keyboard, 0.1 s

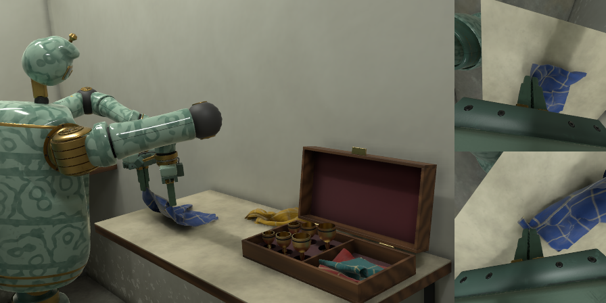R -206 489 1613, 3 100 1, -15 0 99, 1. L -309 472 1746, 1 100 1, 79 -1 61, 2. Base. Camera 586, -2 21 98, 100 8 0

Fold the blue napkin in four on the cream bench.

R> s1 x1 L> a1 s1 x2
